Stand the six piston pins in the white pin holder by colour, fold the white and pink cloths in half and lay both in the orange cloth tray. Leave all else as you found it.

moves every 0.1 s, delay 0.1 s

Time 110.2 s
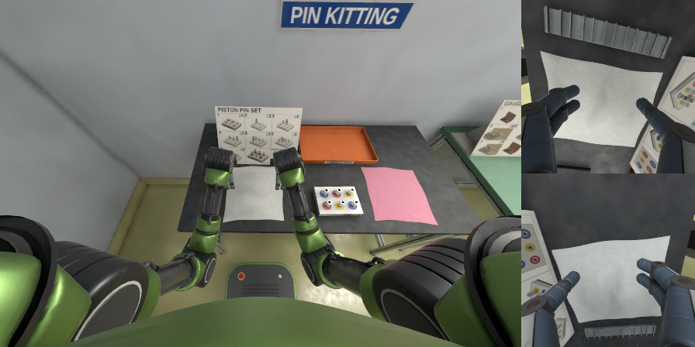C557 R520668353501600500499500400080t500451646i512548647m488548647e548654265 L465668354500600500490500600080t500549646i512452647m488452647e449655264 E500557

hold
hold
hold
R495499500
hold
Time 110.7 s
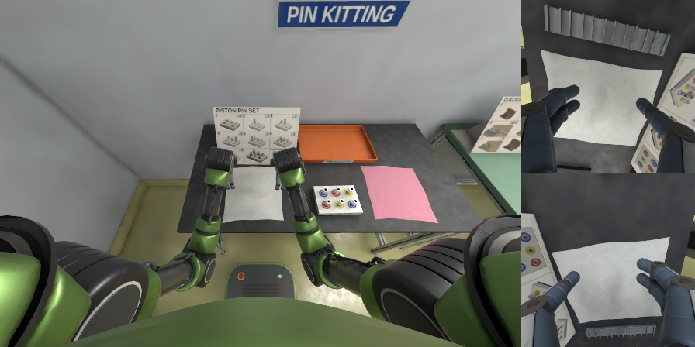C557 R518668353499600500499500400080t500451646i512548647m488548647e545654266 L463668354499600500490500600080t500549646i512452647m488452647e446655263 E500557

hold
hold
hold
hold
hold
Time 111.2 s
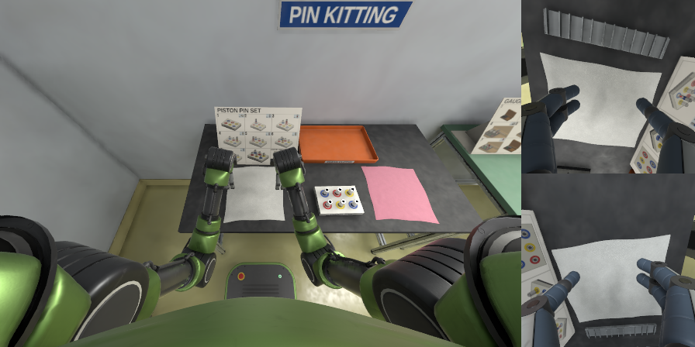C557 R519668353500600500499500400080t500451646i512548647m488548647e546654265 L464668354500600500490500600080t500549646i512452647m488452647e448655263 E500557

hold
R498506498 L499506497
R498514496500499500500 L500515495
R496529493500498500500 L500529490500501500500
R494541491500497500500 L500541487
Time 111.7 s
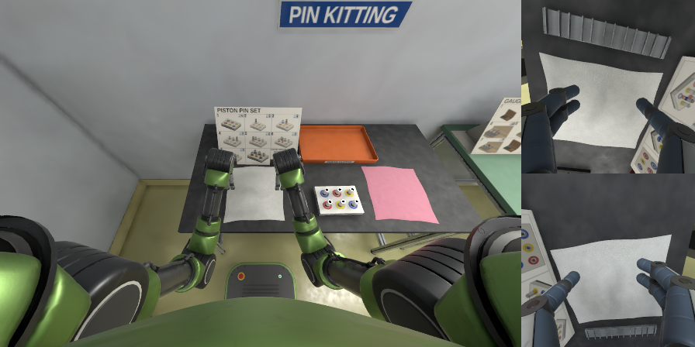C557 R519670353500600500500500400080t500451646i512548647m488548647e547655264 L464670353500600500490500600080t500549646i512452647m488452647e448655262 E500557

R492550490500497500500 L499550484500502500500
R492550490 L499551484
R494543492501498500500 L499544488
R496534494 L500534492
R498526497 L500525496
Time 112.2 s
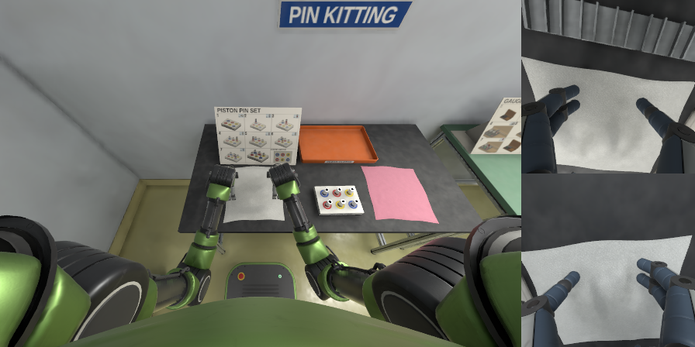C557 R516687350500600500503500400080t500451646i512548647m488548647e550656257 L464688348500600500492500600080t500549646i512452647m488452647e445657251 E500557

R499519498 L500519497
R500512499 L500512498
hold
hold
hold
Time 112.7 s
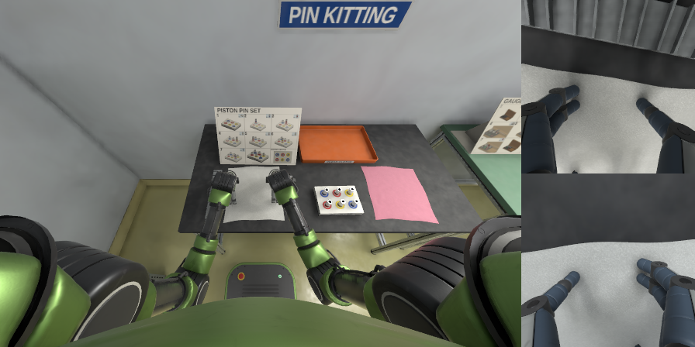C557 R515695350500600500504500400080t500451646i512548647m488548647e550656255 L464695348500600500492500600080t500549646i512453646m488453647e444657248 E500557

R500502499 L500502499m500499500
R500501499t500503499i500496500m500496500 L500501499t500496500i500504500m500504500
R500500499t500511500i500488500m500488500 Lt500488500i500512500m500512500
Rt500511500
Rt500512500i500488500m500488500 Lt500488500i500512500m500512500
Rt500512500i500488500m500488500 Lt500488500i500512500m500512500
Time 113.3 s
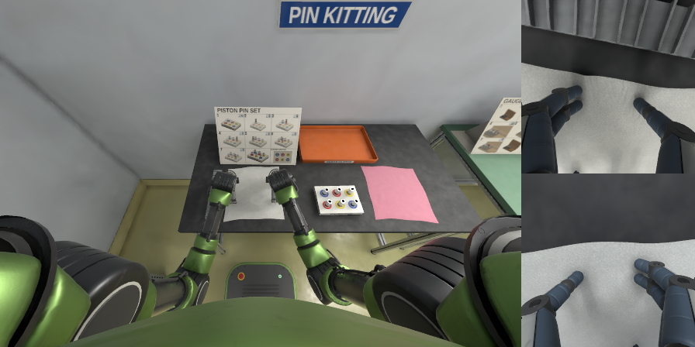C557 R515695350500600500504500400067t500458646i512543647m488543647e550656255 L464694348500600500492500600068t500543646i512458646m488458647e444657249 E500557

Rt500512500i500488500m500488500 L500501500t500488500i500512500m500512500
Rt500512500i500488500m500488500 Lt500488500i500512500m500512500
Rt500506500i500488500m500488500 Lt500487500i500512500m500512500
Rt500506500i500487500m500487500 Lt500489500i500512500m500507500
Rt500506499i500496499m500496499 Lt500489497i500508498m500508498
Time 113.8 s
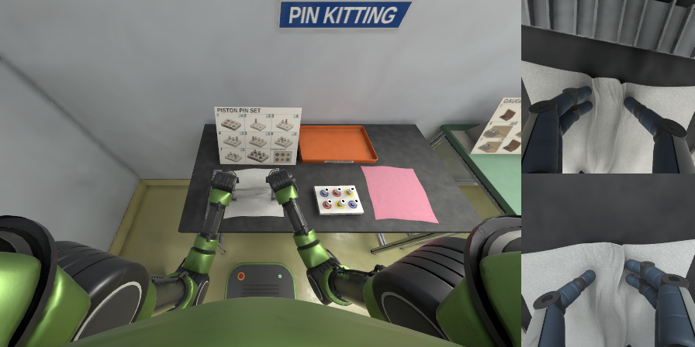C557 R515694350500600500504500400039t500474646i512531647m488531647e550656255 L464694348500600500492500600041t500530646i512471647m488472647e444657249 E500557

Rt500517495i500489497m500489497 Lt500480492i500516495m500516495
Rt500525490i500482494m500482494 Lt500477490i500519494m500520494
Lt500485494i500513496m500514496
R500500499t500510496i500490497m500490497 L500499499t500495499i500506499m500506499
R500500498t500500502i500498501m500497501 L500500498t500502503i500500501m500500501
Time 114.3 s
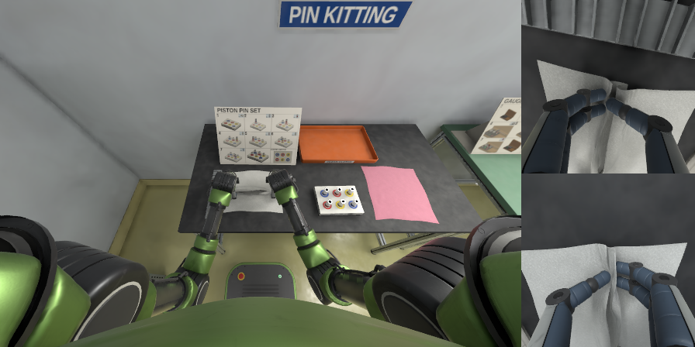C557 R516695349500600500504500400000t500497638i512514643m488514643e551656254 L464695347500600500492500600000t500505638i512490642m488492642e444657248 E500557

Rt500497503i500501501m500500501 Lt500505504i500498502m500498502
Rt500504500i500495500m500494499 Lt500498501i500503500m500504500
Rt500513494i500488496m500488496 Lt500488494i500511496m500511496
Rt500514492i500487495m500487495 Lt500485493i500512496m500513495
Rt500514492i500487495m500486495 Lt500486493i500511496m500512495
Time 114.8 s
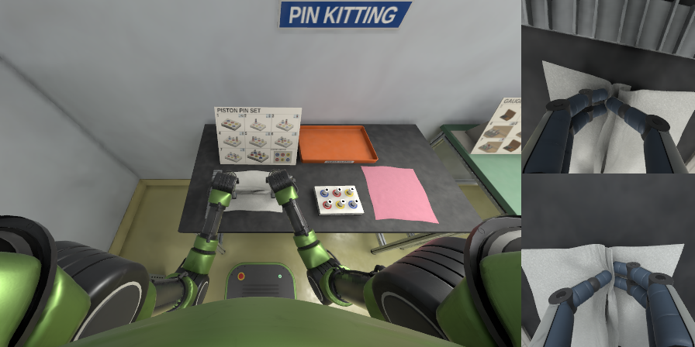C557 R515695349500600500504500400000t500497641i512513644m488513644e551656254 L464695347500600500492500600000t500505641i512492643m488493643e444657248 E500557

Ri500487495 L500498500i500511496m500512495
R501499500 L500497500m500513495
R501497500 L500495500t500486492i500512495
R501495500t500515492i500487495 L500494499
R500492499m500486494 L500491499t500485492m500513494
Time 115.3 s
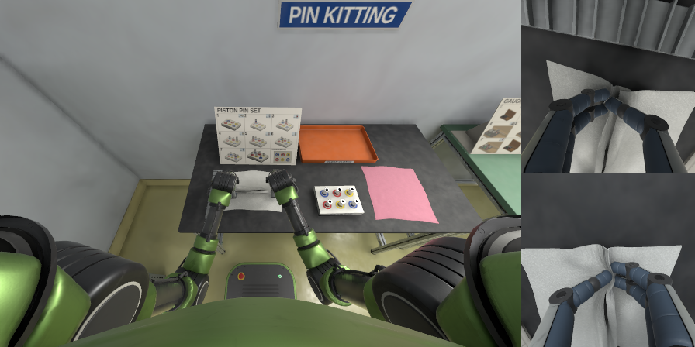C557 R515694349500600500504500400000t500497641i512511644m488512645e551656254 L464695348500600500492500600000t500505641i512493643m488494644e444657248 E500557

R500489499 L500489499
R500483498i500487495 L500484499
R500476499m500485494 L500477499i500512495
R500474499t500515492 L500474499
R500477499 L500477499
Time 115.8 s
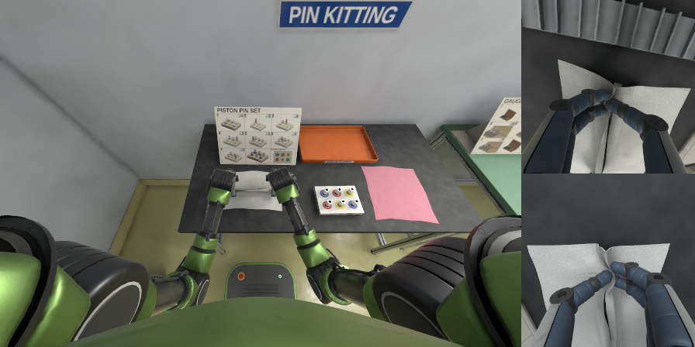C557 R515689349500600500504500400000t500497641i512511644m488512645e550656255 L464689347500600500492500600000t500505641i512494643m488494644e445657249 E500557

R501483499 L500484499
Rt500516491i500486494 L500491499
hold
L500498499
R500499499
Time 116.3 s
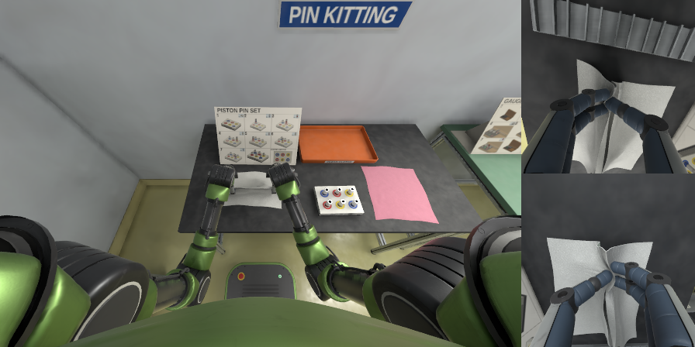C557 R516683349500600500504500400000t500497641i512511644m488512645e549656257 L464683347500600500492500600000t500505641i512494644m488494644e445656251 E500557

Rm500484493
R500498499 L500498499
R500493500 L500493500
R500485501 L500485501
R501472503 L500471502500501500500
R502460503 L501459503
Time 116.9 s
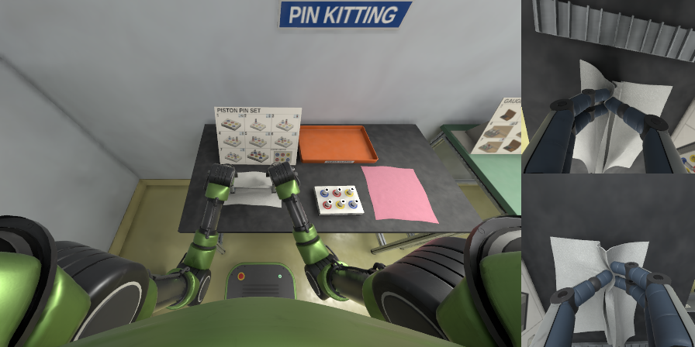C557 R515681349500600500504500400000t500497641i512511644m488512645e549656258 L464681348500600500492500600000t500505641i512494644m488494644e445656252 E500557

R504451502499501500500 L504451501
R508447499499502500500 L508447499500501499500
R514446493499503500500 L514446494500502500500
R520447487500504500500 L519446489500503500500
R526449480500506500500 L525449483500503500500
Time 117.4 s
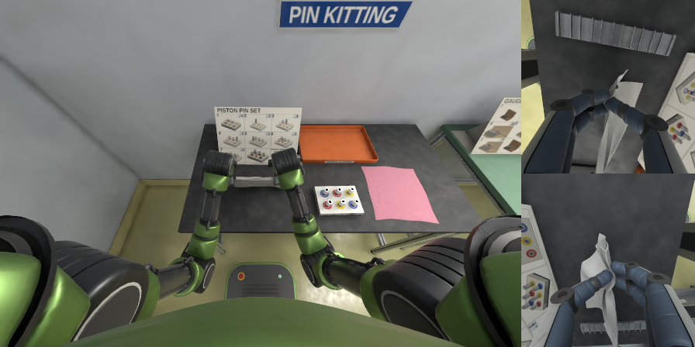C557 R518663350500600500502500400000t500497641i512511644m488512645e546654265 L466663348500600500494500600000t500505641i512494644m488494644e448655261 E500557

R530452476500507500500 L530452479500504500500
R532456473499507500500 L532456476500504500500
R532460473499507499500 L532460476499504500500
R526468477499506499500 L526467480
R519476483500505499500 L519476486499502499500
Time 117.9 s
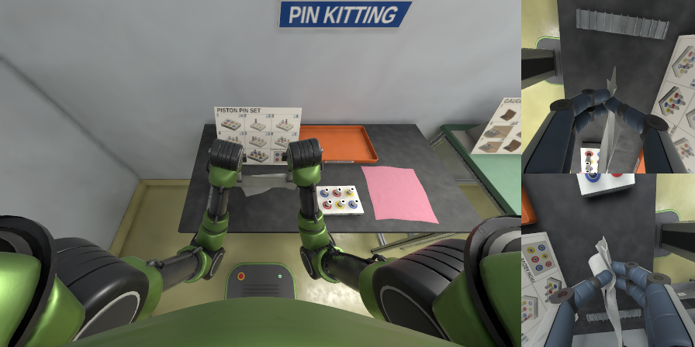C557 R529644341500600500493500400000t500497641i512511644m488512645e546653270 L477644341500600501499499600000t500505641i512494644m488494644e454653270 E500557

R511485490 L511486491
L505493495500501500500
hold
hold
hold
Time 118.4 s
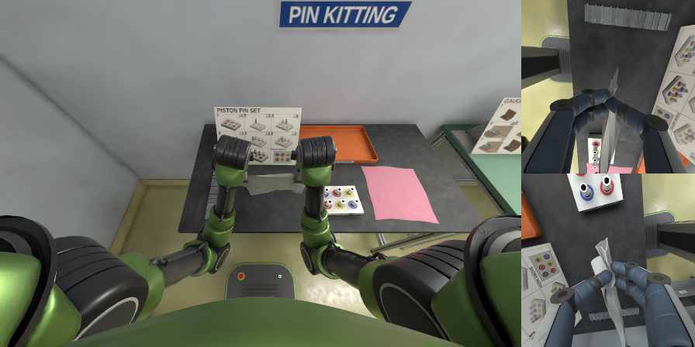C557 R534638337500600500489500401000t500497641i512511644m488512645e546653272 L482638337500600500501500600000t500505641i512494644m488494644e458651273 E500557

hold
hold
hold
hold
hold
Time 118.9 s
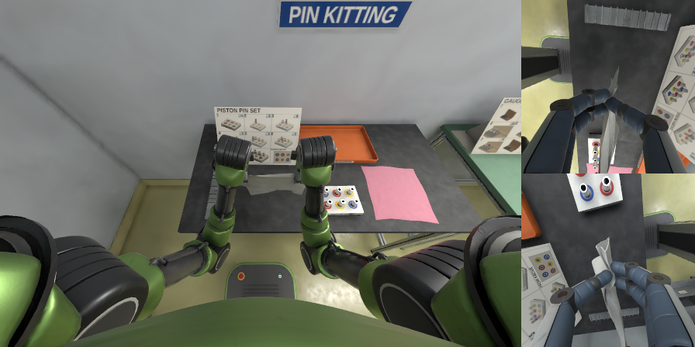C557 R534638337500600500489500401000t500497641i512511644m488512645e546653272 L482638337500600500501500600000t500505641i512494644m488494644e458651273 E500557

hold
hold
hold
hold
hold
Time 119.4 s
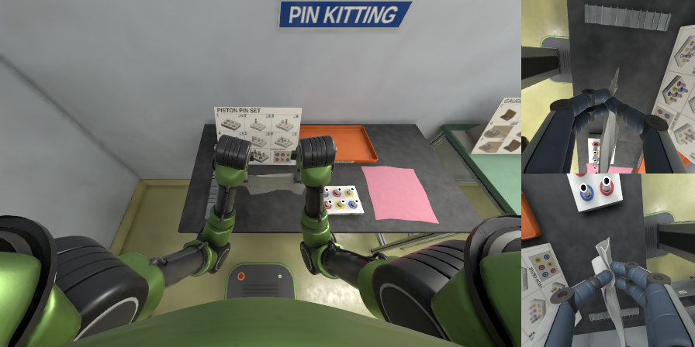C557 R534638337500600500489500401000t500497641i512511644m488512645e546653272 L482638337500600500501500600000t500505641i512494644m488494644e458651273 E500557

hold
hold
hold
B500499500
B502494500
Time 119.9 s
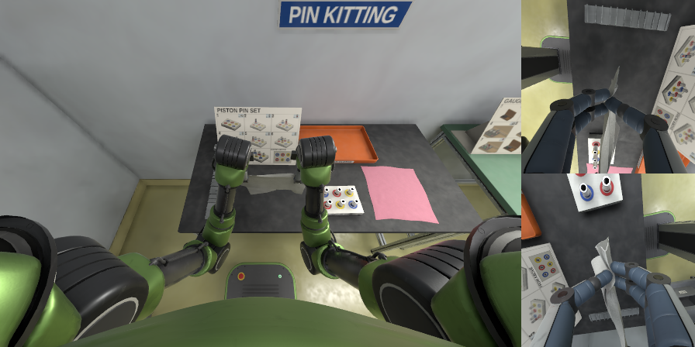C557 R534638337500600500489500401000t500497641i512511644m488512645e546653272 L482638337500600500501500600000t500505641i512494644m488494644e458651273 E500557

B506486500
B510477500
B513468500
B516461500
R504500499500500501500 B519454500
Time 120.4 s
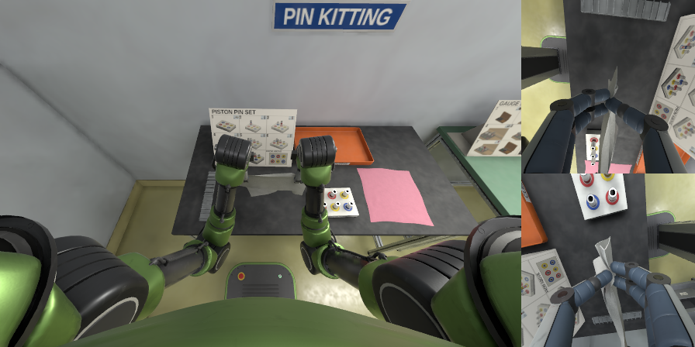C557 R535638338501600500489500401000t500497641i512511644m488512645e548653273 L483638338500600500501500600000t500505641i512494644m488494644e460651274 E500557

R501500498 B521449499
B522444499
B524440500
B525438500
B526437500
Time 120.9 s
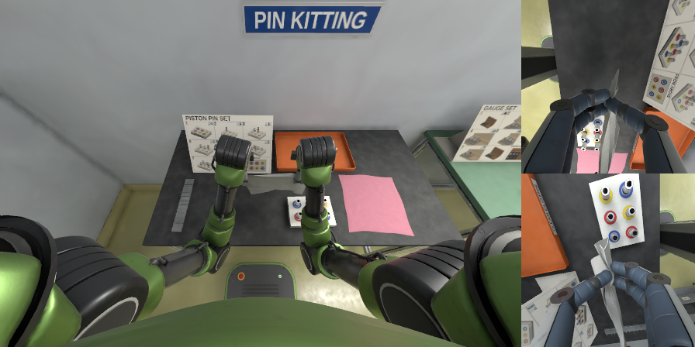C557 R534638337500600500489500401000t500497641i512511644m488512645e547653272 L483638337500600500501500600000t500505641i512494644m488494644e459651274 E500557

B526437500
R500499499 B525438500
B523441499
B522446499
B521451500
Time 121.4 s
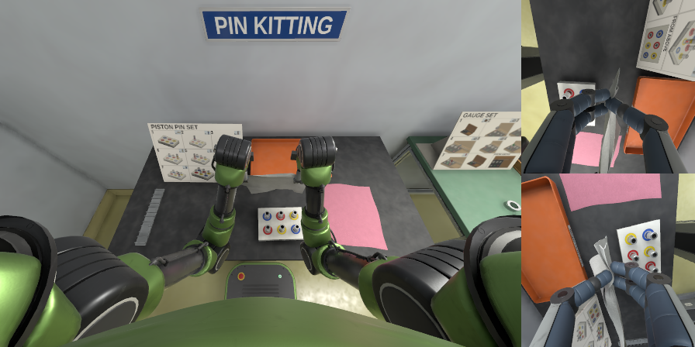C557 R534638337500600500489500401000t500497641i512511644m488512645e549653273 L482638337500600500501500600000t500505641i512494644m488494644e461651274 E500557

B518456500
B515463500
B512471500
B509479500
B505487500
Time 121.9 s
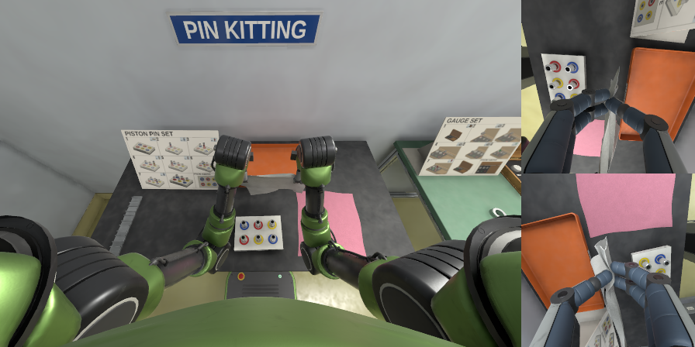C557 R533638337500600500489500401000t500497641i512511644m488512645e545653271 L482638337500600500501500600000t500505641i512494644m488494644e457651273 E500557

hold
hold
B500500500
hold
hold
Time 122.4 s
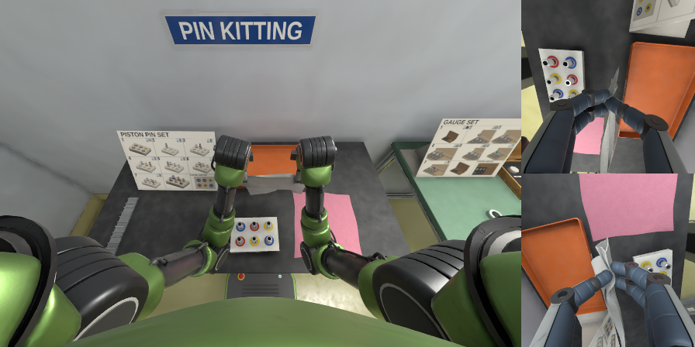C557 R534638337500600500489500401000t500497641i512511644m488512645e547653272 L482638337500600500501500600000t500505641i512494644m488494644e459651273 E500557

hold
hold
hold
hold
hold
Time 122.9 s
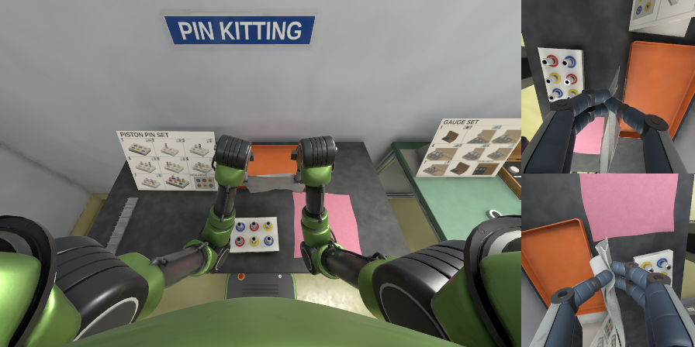C557 R534638337500600500489500401000t500497641i512511644m488512645e546653272 L482638337500600500501500600000t500505641i512494644m488494644e458651273 E500557

hold
hold
hold
hold
hold
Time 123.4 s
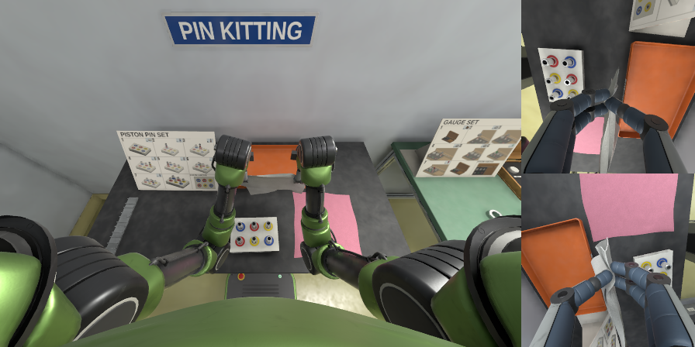C557 R534638337500600500489500401000t500497641i512511644m488512645e546653272 L482638337500600500501500600000t500505641i512494644m488494644e458651273 E500557

hold
hold
hold
hold
hold
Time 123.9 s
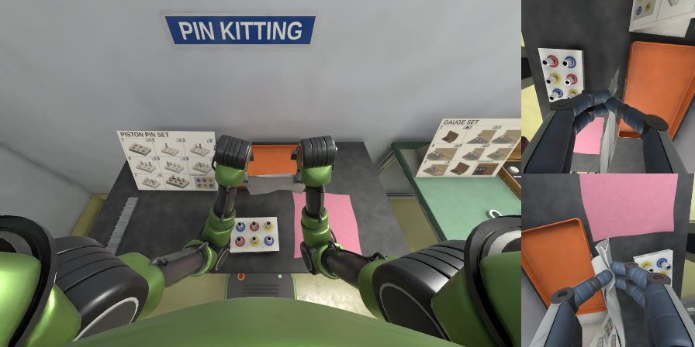C557 R534638337500600500489500401000t500497641i512511644m488512645e546653272 L482638337500600500501500600000t500505641i512494644m488494644e458651273 E500557

hold
hold
hold
hold
hold
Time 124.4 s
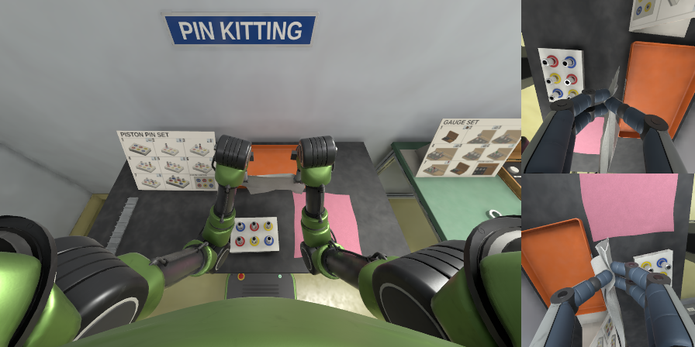C557 R534638337500600500489500401000t500497641i512511644m488512645e546653272 L482638337500600500501500600000t500505641i512494644m488494644e458651273 E500557

hold
hold
R500506500 L500506500
R500514501 L500514501
R500527502500499500500 L500527502
R500538504500498500500 L500539504
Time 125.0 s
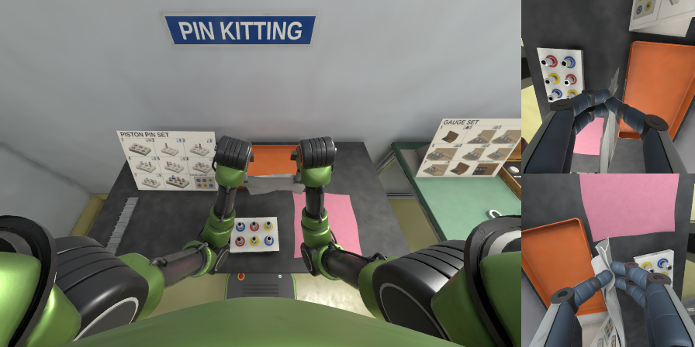C557 R534640337500600500489500401000t500497641i512511644m488512645e547653271 L482640337500600500501500600000t500505641i512494644m488494644e458652272 E500557

R500547505 L500547505500499500500
R500551506501498500500 L500552506
R500552508501498500500 L500553507
R501551510501498500500 L500552510
R501545518501498500500 L499546517
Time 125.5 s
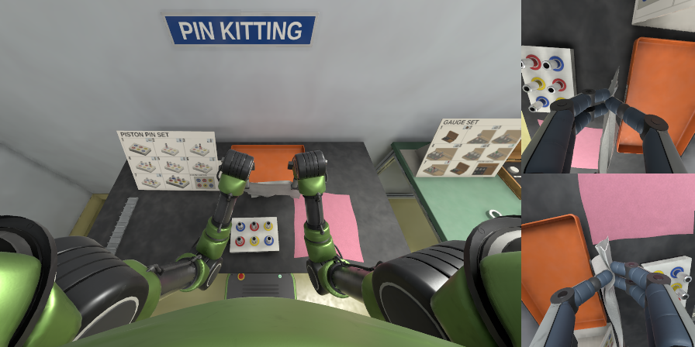C557 R534658340500600500492500400000t500497641i512511644m488512645e551656258 L483658340500600500500500600000t500505641i512494644m488494644e452655262 E500557

R500538527 L499538527
R500528536 L499528535
R500519542 L500519542
R500513545 L500514545
R500511545 L500511546
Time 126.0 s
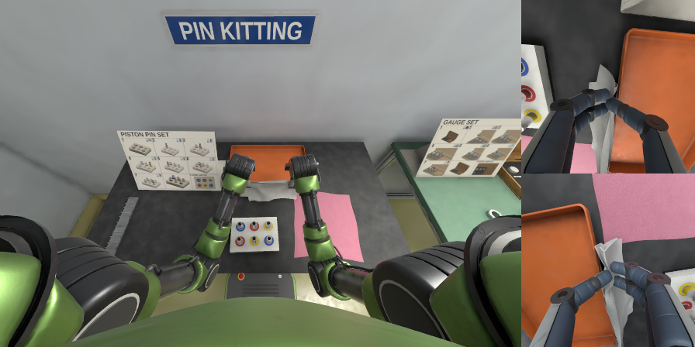C557 R534672352500600500493500400000t500497641i512511644m488512645e551656259 L483673351500600499500501600000t500505641i512494644m488494644e451655263 E500557

R500511545 L499511546
R500511545 L500511545
R500512545 L499512544
R500513544 L500513543
R500515541 L499515541
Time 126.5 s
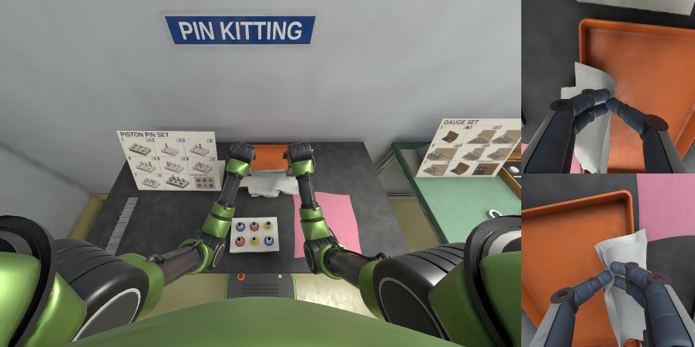C557 R534678370500600500493500400000t500497641i512511644m488512645e548652273 L483678370500600499500501600000t500505641i512494644m488494644e455651276 E500557

R500517539 L499517539
R500518537 L500518537
R500519536 L500519536
R500519536 L500520536
R500519535 L499519535
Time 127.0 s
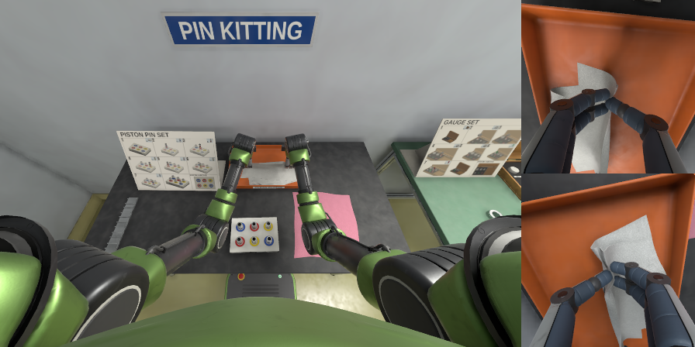C557 R534685386500600500493500400000t500497641i512511644m488512645e547648285 L482685386500600499500501600000t500505641i512494644m488494644e457646287 E500557

R500516531 L499517532
R500513527m500485493 L499513527
R500508520t500508496i500492497m500490496 L499508520t500492496i500505497m500506497
R500505515t500492501i500502500m500501499 L500504515t500506502i500494501m500494501
R500501512t500481504i500510502m500509501 L500502511t500517504i500485503m500485503
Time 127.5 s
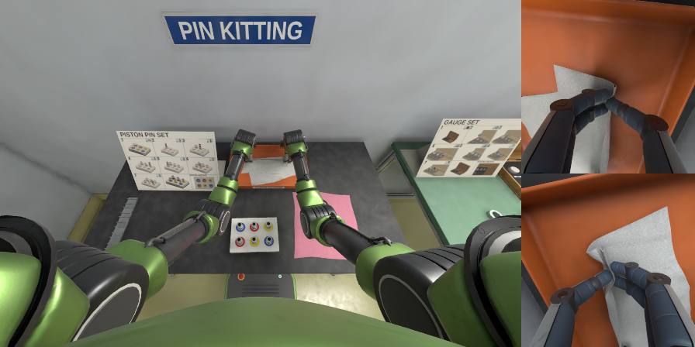C557 R534691399500600500493500400000t500497641i512511645m488512645e546642295 L482692398500600500500500600000t500505641i512494644m488494644e459639297 E500557

R500500510t500479504i500512502m500511501 L500500510t500519504i500484503m500484503
R500499510t500486503i500509502m500509502 L500499510t500513503i500489502
R500499509m500504501 L500498510t500505501
R500499510t500499500 L500498510m500499500
R500498510 L500499509
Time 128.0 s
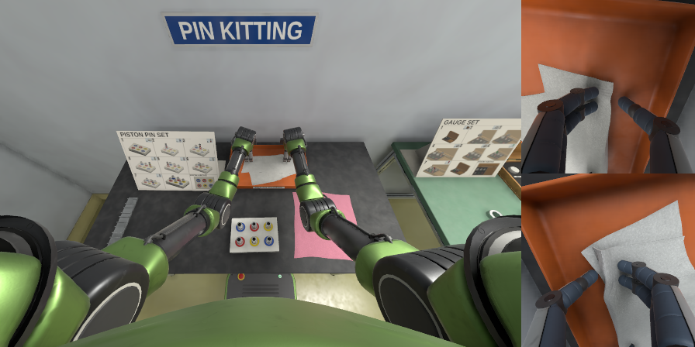C557 R534692403500600500493500400027t500477645i512522647m488522646e546639300 L482692403500600500500500600027t500523646i512479647m488479647e459636302 E500557

R500499509 L500498509
R500497509 L499498509
R500495508 L499495508
R500491507 L500491507
R500485503 L500485503
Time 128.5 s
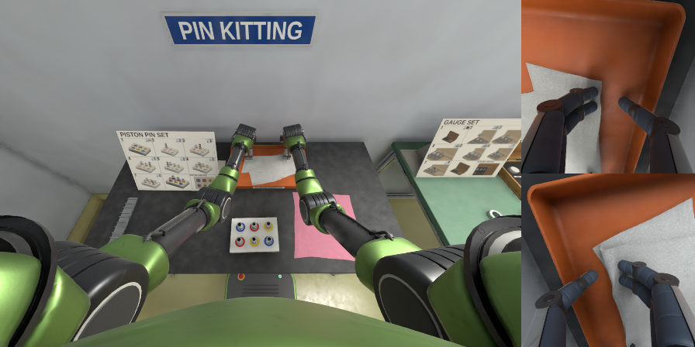C557 R534692407500600500493500400028t500477645i512522647m488522647e545636304 L482692407500600500500500600028t500523646i512478647m488478647e460632306 E500557

R500479500 L500480499
R499473492 L500473493
R499468485 L500467485500499500500
R499462478 L500462478
R500460475 L499460474
